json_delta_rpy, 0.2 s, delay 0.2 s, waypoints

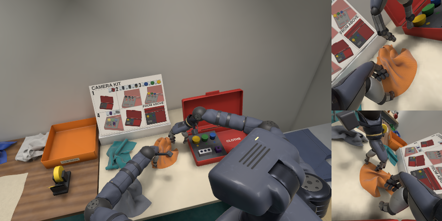R 640 -71 87, 0 0 -100, 52 85 0, 42, tips 15 18 124, 22 76 125, 4 76 126, -12 76 122, -28 78 110. L 624 78 19, 0 0 -100, -90 43 0, 42, tips 14 -18 124, 21 -76 126, 4 -76 126, -12 -76 122, -28 -78 110. Base. Camera -77 249 977, 72 -26 -64, -39 -92 -7

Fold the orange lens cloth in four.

{"right": {"position": {"x": 0.9, "y": 1.0, "z": 0.1}, "rotation": {"roll": 0.0, "pitch": 0.0, "yaw": 0.2}, "grip": 0.45, "thumb": {"thumb_x": 0.1, "thumb_y": 0.0, "thumb_z": -0.3}, "index": {"index_x": -0.9, "index_y": 0.3, "index_z": 0.3}, "middle": {"middle_x": 0.0, "middle_y": -0.2, "middle_z": -0.7}, "ring": {"ring_x": 0.0, "ring_y": -0.2, "ring_z": 0.0}, "little": {"little_x": 0.1, "little_y": -0.2, "little_z": 0.0}}, "left": {"position": {"x": 0.2, "y": 0.2, "z": -1.4}, "grip": 0.45, "thumb": {"thumb_x": 0.1, "thumb_y": 0.4, "thumb_z": 0.0}, "index": {"index_x": 0.0, "index_y": -0.2, "index_z": 0.0}, "middle": {"middle_x": 0.0, "middle_y": 0.1, "middle_z": 0.0}, "ring": {"ring_x": 0.0, "ring_y": 0.2, "ring_z": 0.0}, "little": {"little_x": 0.1, "little_y": -0.6, "little_z": 0.0}}, "base": {"forward": -0.1, "left": 0.0, "turn_left": 0.0}}
